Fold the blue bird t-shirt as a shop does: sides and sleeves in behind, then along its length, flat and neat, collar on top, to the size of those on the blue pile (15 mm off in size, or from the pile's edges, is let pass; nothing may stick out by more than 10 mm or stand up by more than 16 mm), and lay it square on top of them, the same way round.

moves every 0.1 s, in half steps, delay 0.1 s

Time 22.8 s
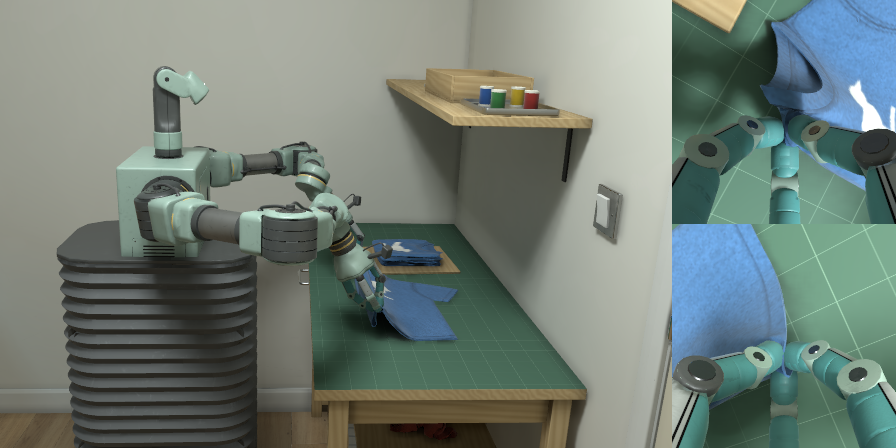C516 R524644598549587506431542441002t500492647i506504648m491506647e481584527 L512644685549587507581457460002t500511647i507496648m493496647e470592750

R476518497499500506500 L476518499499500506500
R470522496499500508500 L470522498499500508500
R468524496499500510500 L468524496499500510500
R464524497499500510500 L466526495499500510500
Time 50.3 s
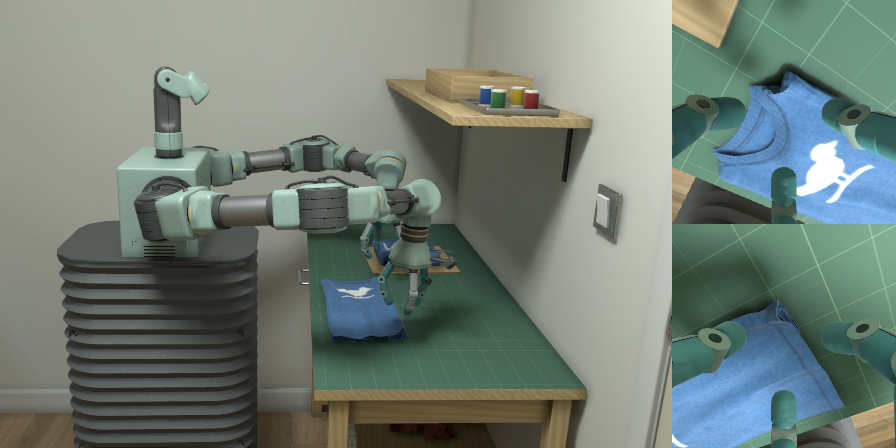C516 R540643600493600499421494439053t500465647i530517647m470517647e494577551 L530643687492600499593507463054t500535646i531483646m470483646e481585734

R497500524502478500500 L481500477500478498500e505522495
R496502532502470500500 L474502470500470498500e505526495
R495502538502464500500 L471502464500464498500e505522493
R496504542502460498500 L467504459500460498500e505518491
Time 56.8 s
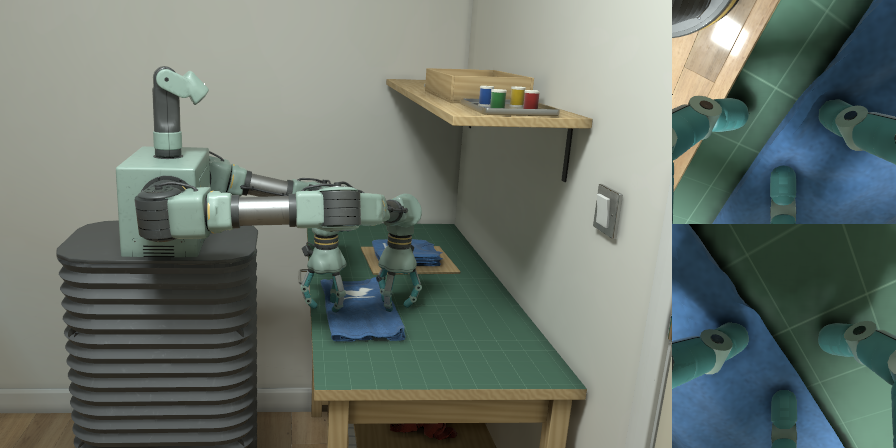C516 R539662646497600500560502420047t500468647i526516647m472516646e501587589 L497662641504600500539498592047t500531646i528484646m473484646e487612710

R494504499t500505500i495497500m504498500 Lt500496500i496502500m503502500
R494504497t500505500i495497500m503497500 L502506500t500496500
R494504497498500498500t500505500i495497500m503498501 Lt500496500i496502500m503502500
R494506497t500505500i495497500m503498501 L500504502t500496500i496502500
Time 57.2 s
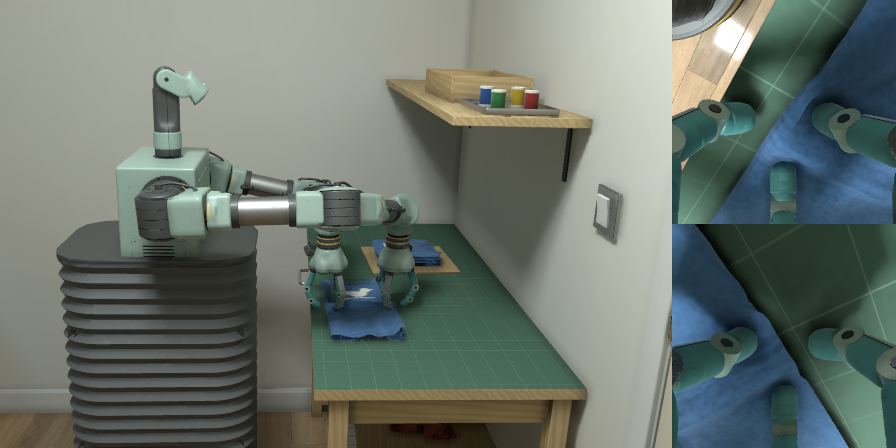C516 R538662646499600500560501420037t500474647i521512647m476514646e501587588 L497662641502600501539499592040t500528646i524486646m476485646e487612709

Rt500505500i495497500m503498501 L500504502t500496501m502502501
R494506497t500505500i495497500m504497500 L502504500t500496500i496502500m502502501
R494504497t500505500i495497500m504497500 L502506500t500496500i496502500m502502500
R494504497t500505500i495497500m504497500 L502506500t500495500i496502500m503503500
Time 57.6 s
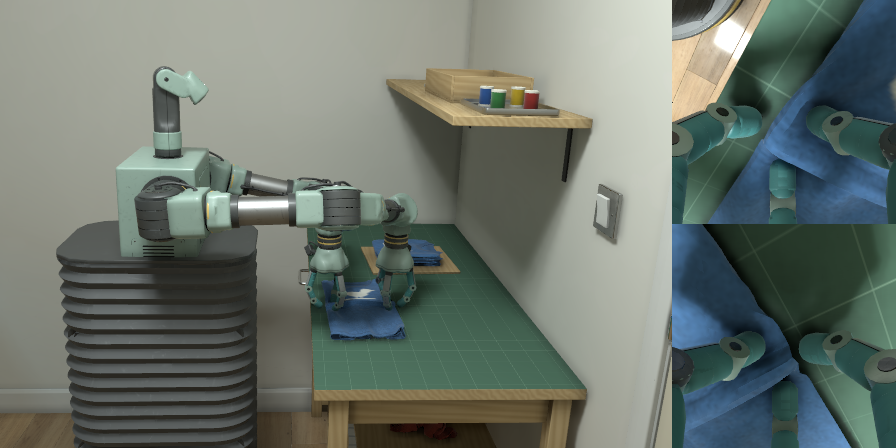C516 R537662646499600500560500420026t500479647i515509647m480513647e501587588 L498662641502600501539499592032t500523646i520488646m479487646e487612709

R494504497t500505500i495497499m504497500 L502504500i496502500m503503500
Rt500505500i495497499m504497500 L502504500500500502500t500496500i496502500
R494506499t500505500i495497500m504497500 Lt500496500i496503500m502503501
R494504499t500505500i496497500 L500504500t500496500i496503500m502503501
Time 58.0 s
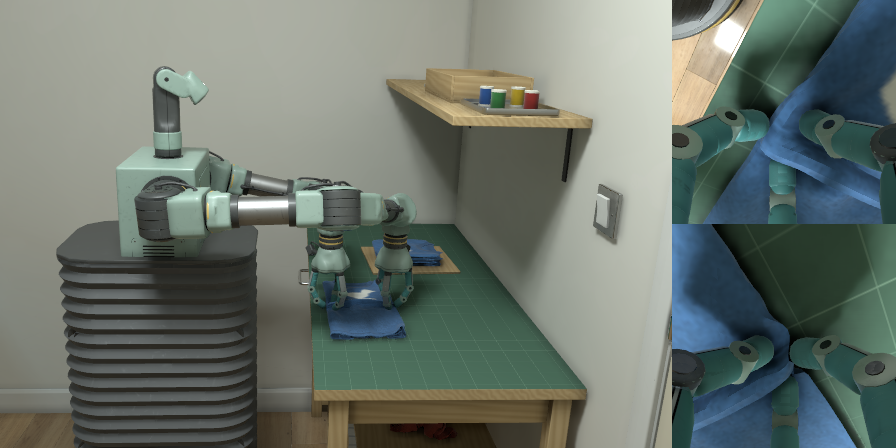C516 R537662646499600500560500420014t500485647i510506646m484510646e501587588 L499662641502600501539499592023t500519646i515491646m482489646e487612709

Rt500505500i496497500m504497500 L500504500t500496500i496503500m503503500
R496506497t500505500i495497500 Lt500496500i496502500m503503500
Rt500503500i495497500m504497500 Lt500495500i496502500m504503500
Rt500500499i494496499m504497500 L498506500i496502500
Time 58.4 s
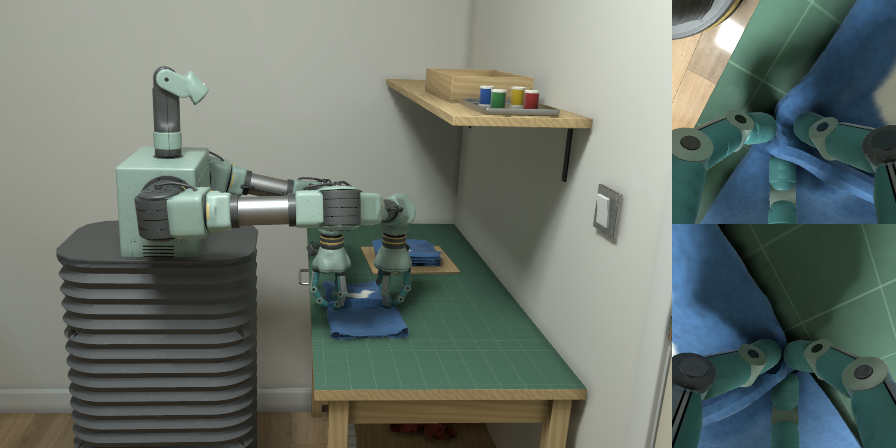C516 R536662646499600500560500420007t500489647i507505648m487508647e501586588 L499662641502600500539499592015t500515646i511494647m485490646e487612710

R497506495500500500500i497498498m505497499 Lt500495500i495503500m504503500
Rt500500499m505496499 Lt500495500i495503500m504503500
R496504497t500511495i486491490m512493493 Lt500501500i495503499m500501500
R498504500t500520490i475485481m522487485 L496506501t500501500i494504499
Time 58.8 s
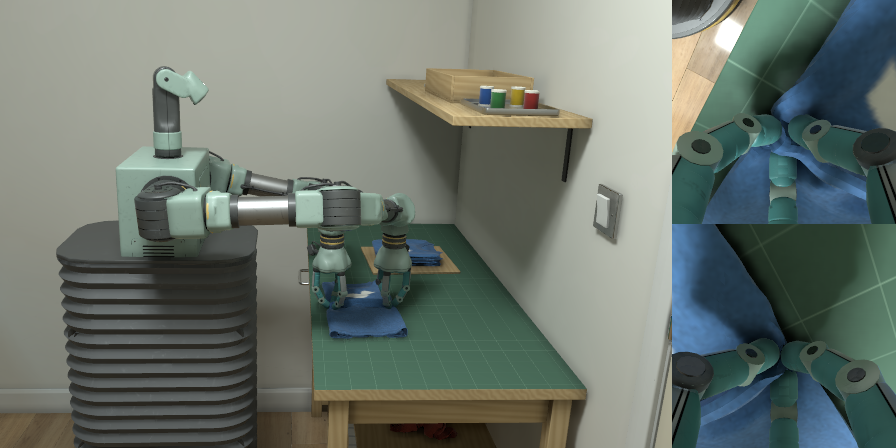C516 R536662646500600500560500420005t500488646i506503648m489506647e501586587 L499662641502600500539499592009t500512647i508495648m487492647e488611710

Rt500527484i467481470m530483475 Lt500501499i493504498
L498504502i493504499
Rt500525484 Lt500495498i492504495m506504497
Lt500485493i481511486m518511490
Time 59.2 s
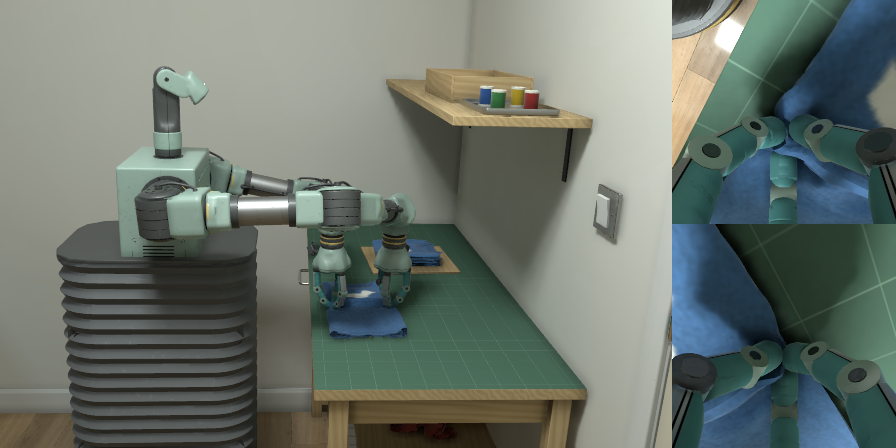C516 R536662646499600500560500420003t500490646i505504647m490506646e501587587 L499662641501600500539499592008t500513646i505497648m486492647e488612710

Lt500477486i472516474m528516480
Lt500475484i469518470m529517477
hold
Li470519471
Lt500477485
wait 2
R496496499 L496494499
R496486499 L494484499
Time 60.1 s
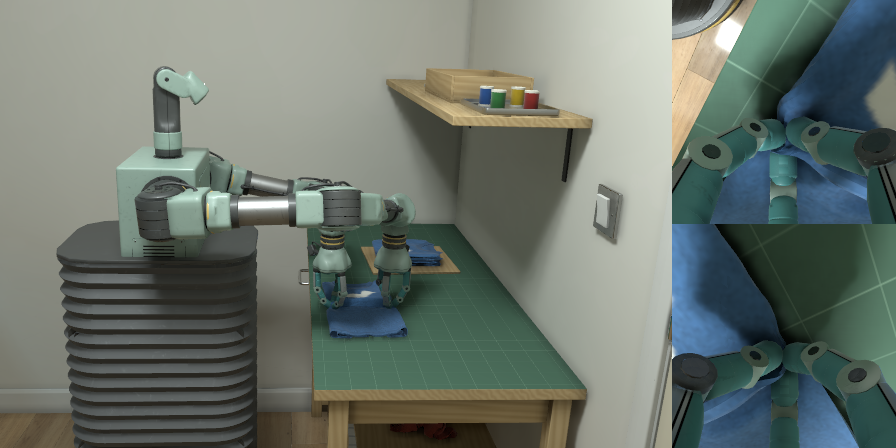C516 R536662646499600500560500420003t500490646i505504647m490506646e501586587 L499662641501600500539499592004t500510645i504496647m489493645e487612710

R494470499 L494470499
R494456499 L494456499
R492444499 L492446499
R492442499 L490444501
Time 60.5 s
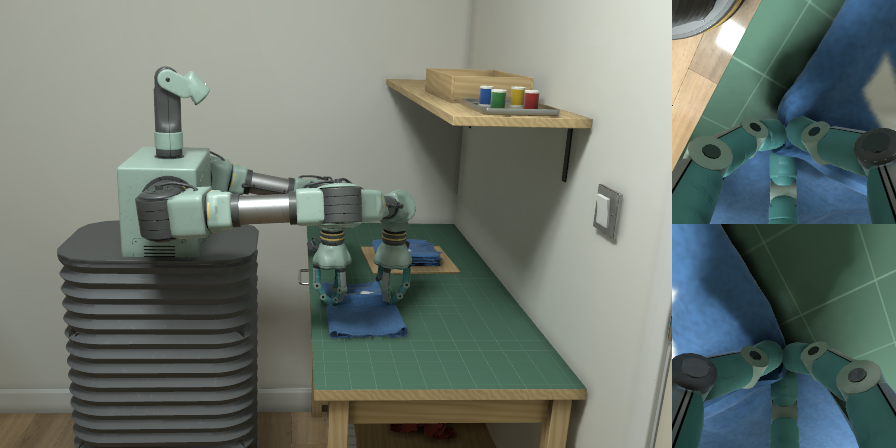C516 R536658646499600500560500420003t500490646i505504647m490506646e501582586 L499658641501600500539499592004t500510645i504497647m489493645e488607709

R492440499500500502500 L492442501
R492442499 L494442499
R492442499 L494442499
R492442499 L494442499
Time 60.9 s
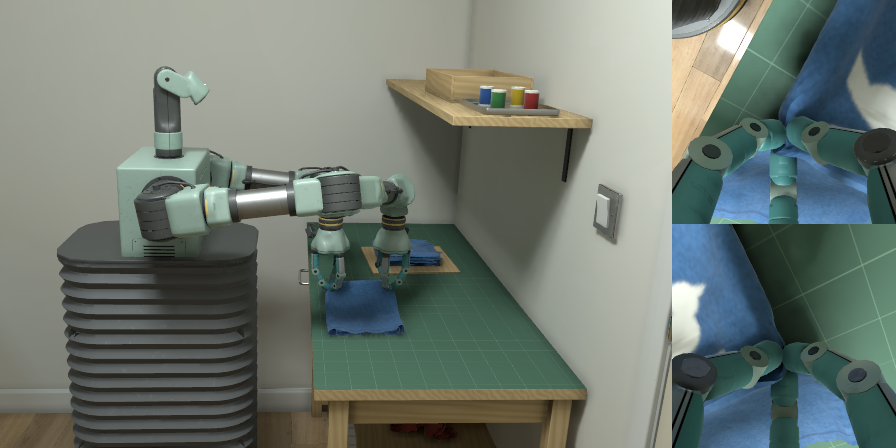C516 R535648646499600500560501420003t500490646i505504647m490506646e500576586 L498648641501600501539499592004t500510645i504497647m489493645e489601709

R492444499 L492444501
R492446499 L494446501
R494456499 L494456499
R496464499 L496466499
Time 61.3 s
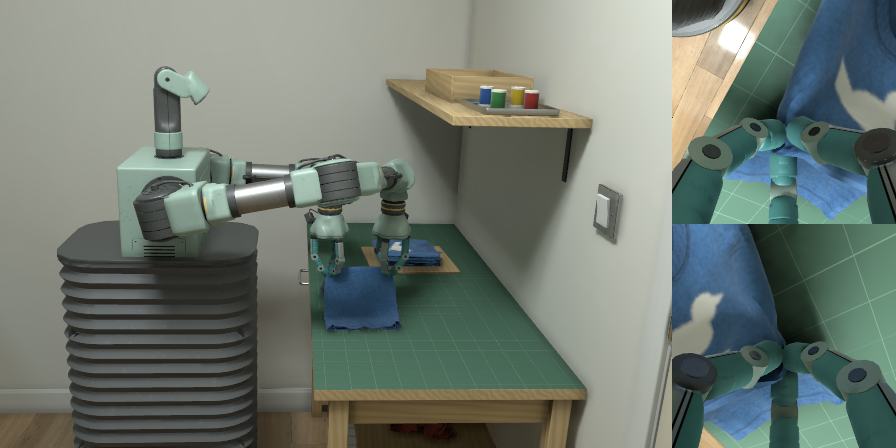C516 R534638646499600500560501420003t500490646i505504647m490506646e499570585 L497638641501600501539499592004t500510645i504497647m489493645e490594709

R496480499 L496480499
hold
hold
hold
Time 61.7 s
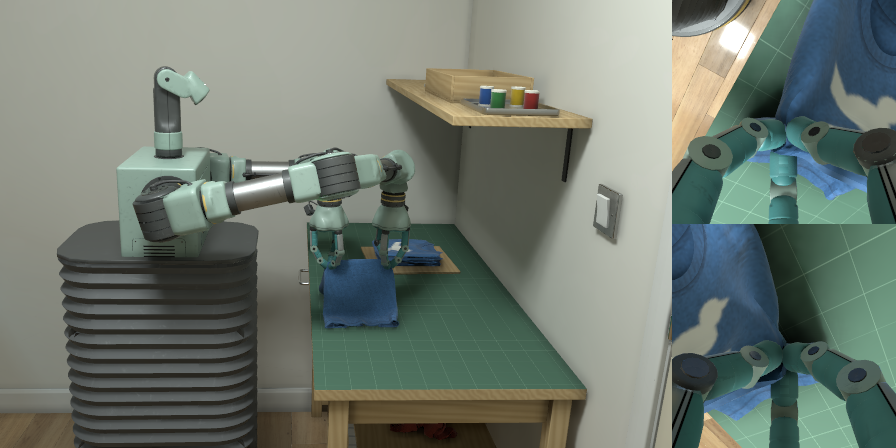C516 R534636646498600500560501420003t500490646i505504647m490506646e498569585 L497636641501600501539499592004t500510645i504497647m489493645e490592709

hold
R496490499 L496490499
R494482499 L494484499
R492470499 L492472499
R490464499500500502500 L490464499
R488456498 L490454499
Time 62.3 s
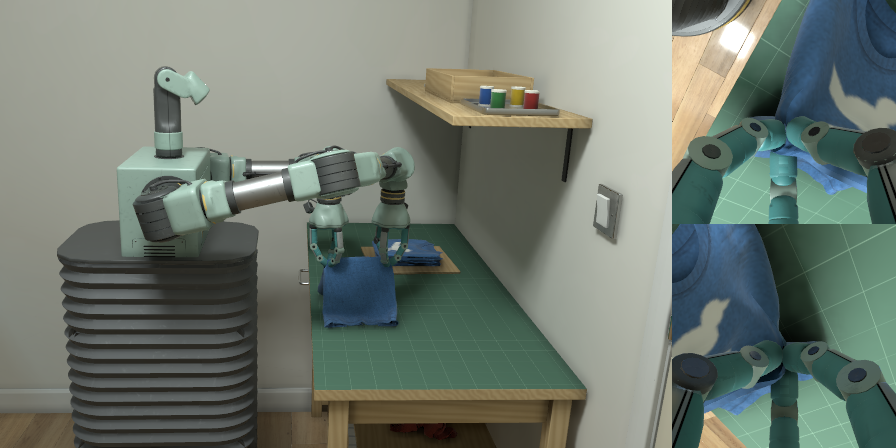C516 R533633645499600500560501420003t500490646i505504647m490506646e498566585 L496633641501600501539499592004t500510645i504497647m489493645e490590708

R488450498 L488450498
R488448498 L490448499498500498500
R488448498 L488448500
R488448498 L488448500
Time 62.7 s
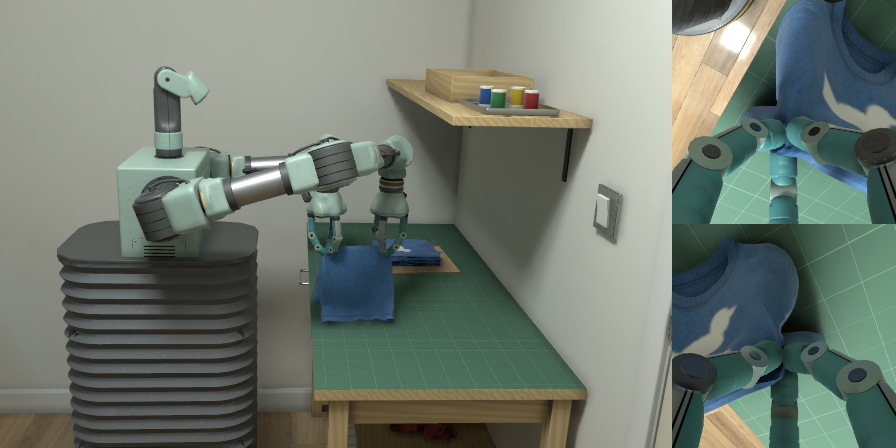C516 R532625645498600500560501420003t500490646i505504647m490506646e496561585 L495625641502600500539499592003t500510645i504497647m489493645e490584708

R490448499500502500500 L490448501500502500500
R490448499500504502500 L490448501500504500500
R490448497500506502500 L492448503500506500500
R491448495500510502500 L491450505500510498500
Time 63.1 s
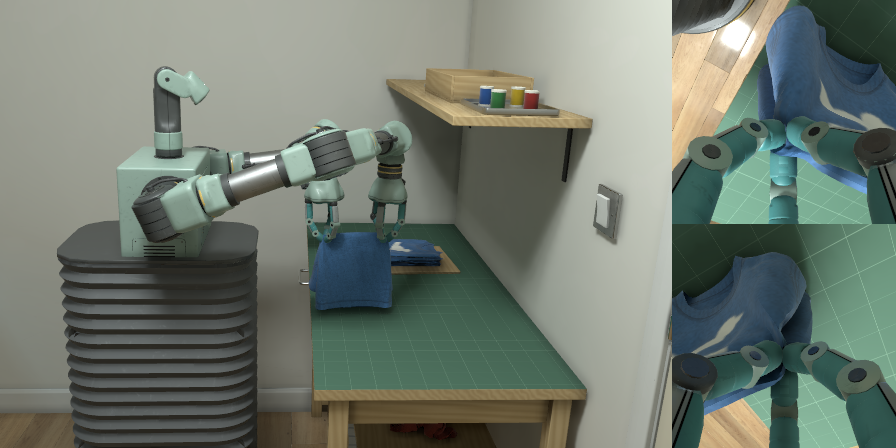C516 R530617645497600500559501419003t500490646i505504647m490506646e494556585 L493617641502600500540499591003t500510645i504497647m489493645e489577708

R491450491500512500500 L491450509500512498500
R493452489500514500500 L490452511500514498500
R493458489500516500500 L492456511500514500500e493474507
R493464491500514500500 L495464509500514500500
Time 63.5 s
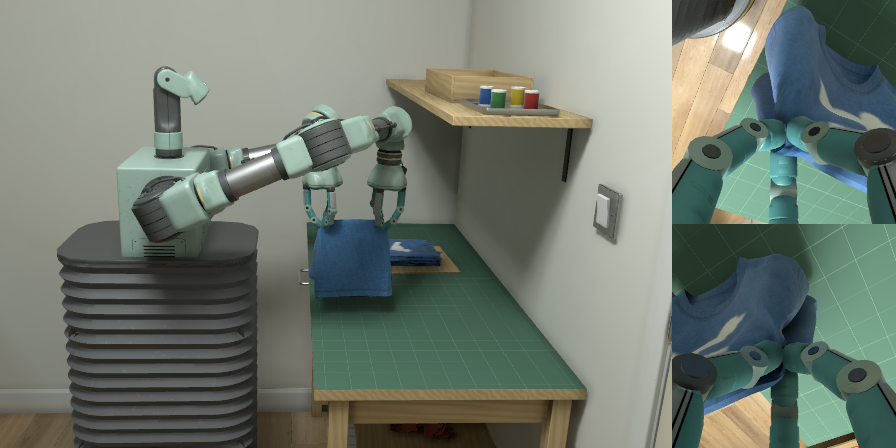C516 R529607643497600500552502415003t500490646i505504647m490506646e492551585 L492607643503600500548499588003t500510645i504497647m489493645e487571709

R495474493500510500500 L495474507500510500500
hold
hold
L498496500500502500500
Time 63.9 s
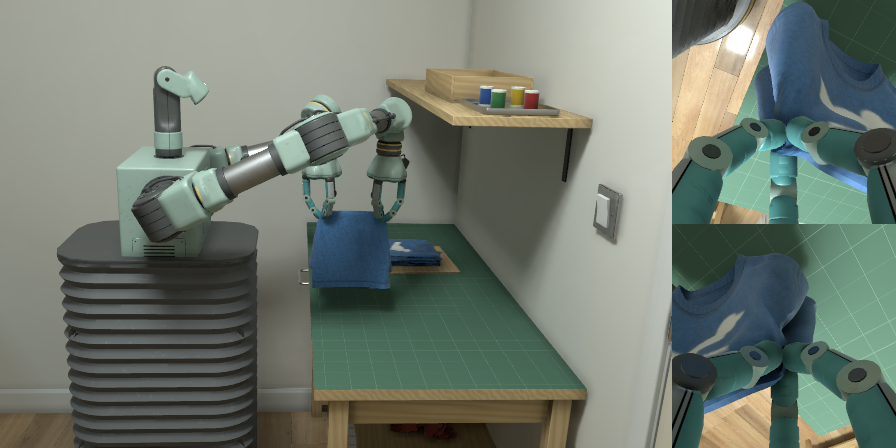C516 R529604643497600500548502413003t500490646i505504647m490506646e491550584 L492604644503600499552499586003t500510645i504497647m489493645e487569709

L498498500
hold
hold
hold
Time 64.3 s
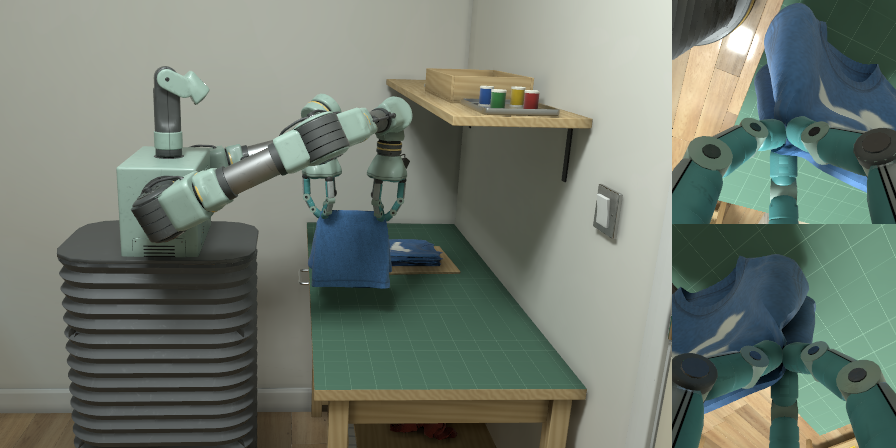C516 R529605642497600500548502413003t500490646i505504647m490506646e491550584 L492604644503600499552499585003t500510645i504497647m489493645e487569709

hold
hold
hold
hold
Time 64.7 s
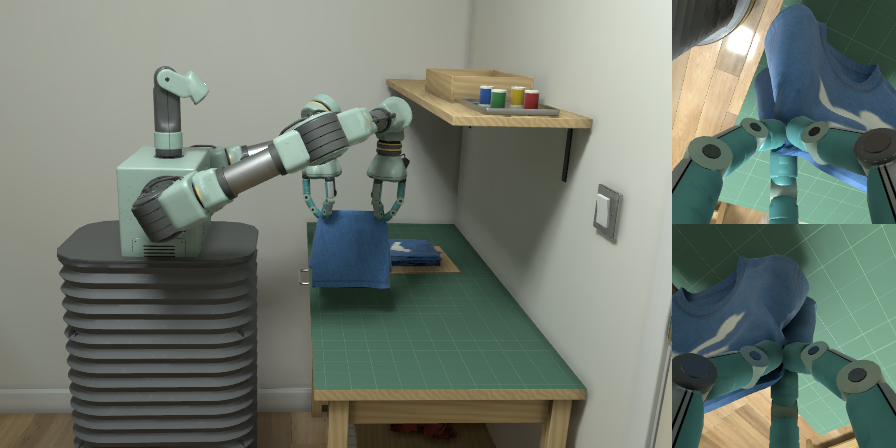C516 R529605643497600500549502413003t500490646i505504647m490506646e491550584 L492604644503600499552499585003t500510645i504497647m489493645e487569710

hold
R496496499500502500500
hold
hold
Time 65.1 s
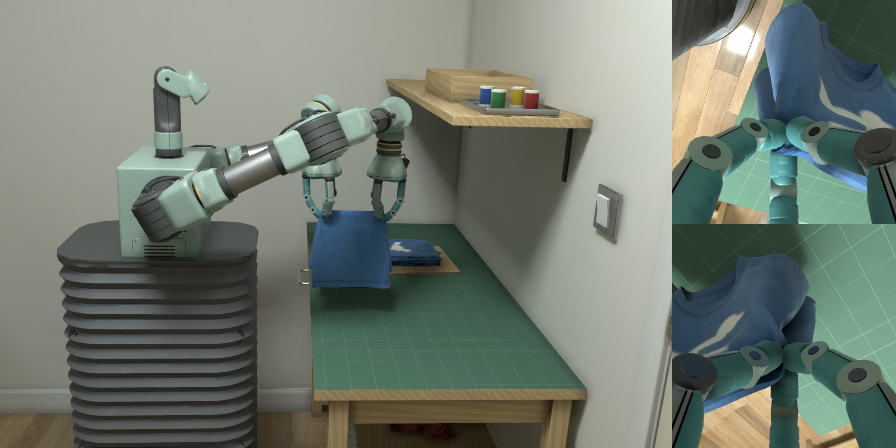C516 R529604643497600500548502412003t500490646i505504647m490506646e491550584 L492604644503600499552499585003t500510645i504497647m489493645e487569710

R498498500
hold
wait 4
R496498512500498500500 L497498508500498500500
R495500524500496500500 L496500518500496500500
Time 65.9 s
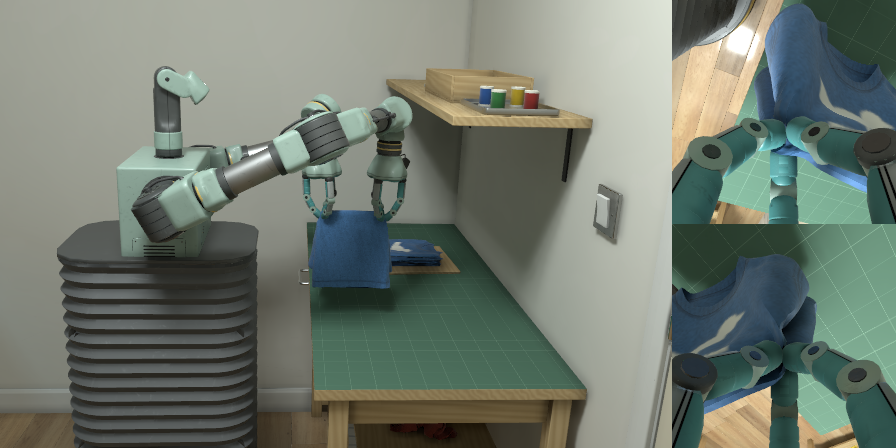C516 R529604643497600500548502412003t500490646i505504647m490506646e491550584 L492604644503600499552499585003t500510645i504497647m489493645e487569710

R494504544500492500500 L495504534500494500500
R494506556500492500500 L495506548500492500500
R497510568500490500500 L496510556500490500500
R498512570500490500500 L498512560500490500500
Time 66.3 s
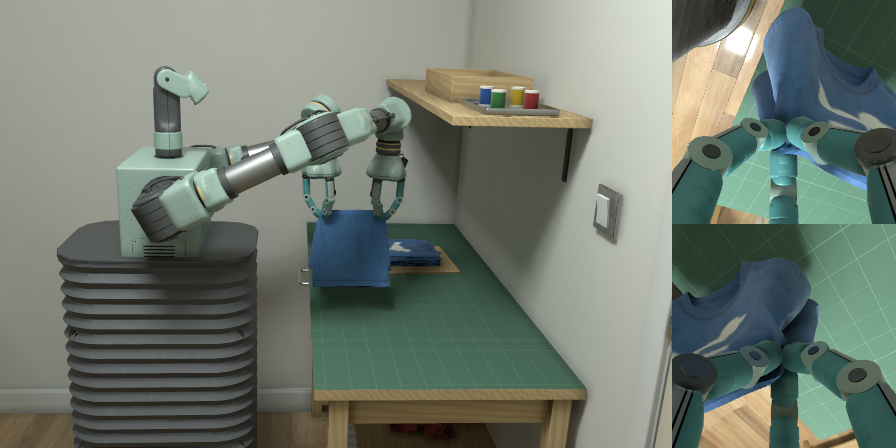C516 R529605650496600500551502414003t500490646i505504647m490506646e491551593 L491606649503600500549499587003t500510645i504497647m489493645e486570716

R498516570500492500500 L500516559502492500500
R499518566500494498500 L502518557502492500500
R501520563500494498500 L503522555
R504522557 L503522553500496500500
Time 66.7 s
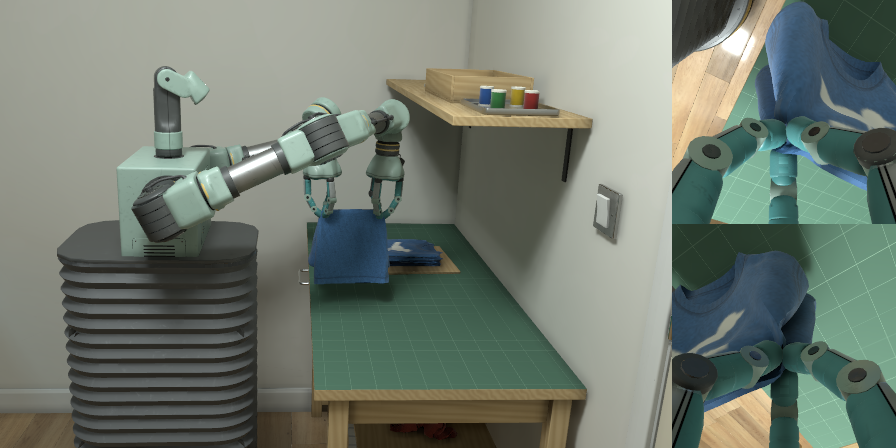C516 R529609662496600499555502417003t500490646i505504647m490506646e491554606 L492609660503600500544499590003t500510645i504497647m489493645e483573726

R507524555 L505524553
R507526551 L509526552500498500500
R512528548 L514528548
R514530542 L516528543
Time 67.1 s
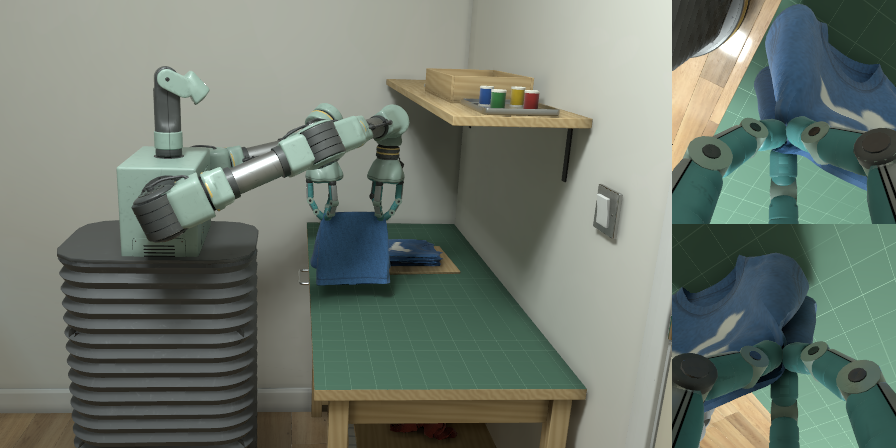C516 R531613672496600499557501418003t500490646i505504647m490506646e489560618 L493613669502600500543499590003t500510645i504497647m489493645e479577735

R514526532 L514524532
R509520521 L511520522
R503510508 L507510511
L502504502
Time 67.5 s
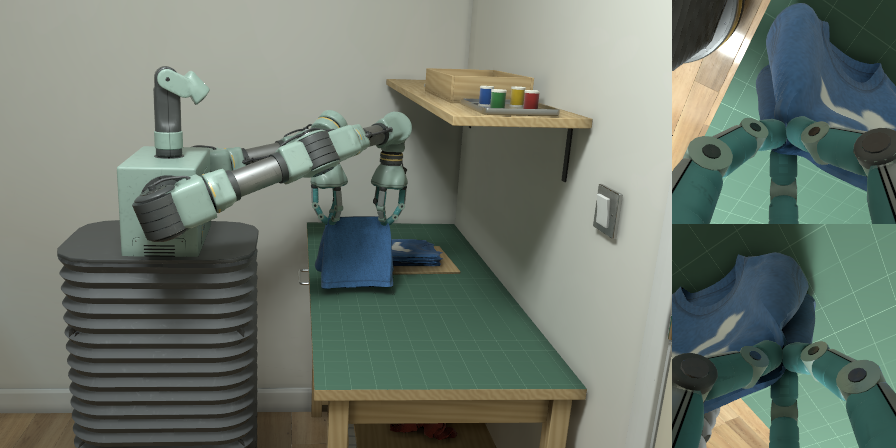C516 R534618679496600499557502418003t500490646i505504647m490506646e485567629 L496618675502600500543499590003t500510645i504497647m489493645e477580739

R495502491 L499502494
R496508485 L498506488500500498500
R497514477 L499514480
R498522473 L500522474
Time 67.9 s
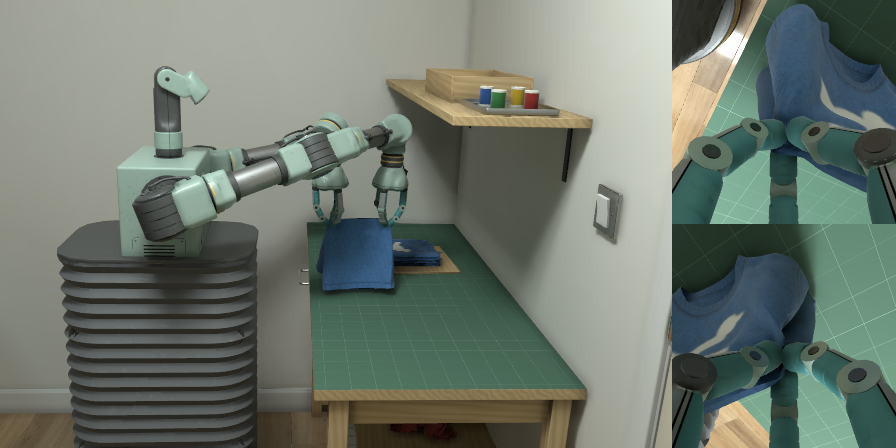C516 R534619678497600499557501418003t500490646i505504647m490506646e487567626 L496619674503600500543499590003t500510645i504497647m489493645e478581739

R497528465 L500530468
R497536461 L501534464
R498540457 L501538460
R500542458 L499540460
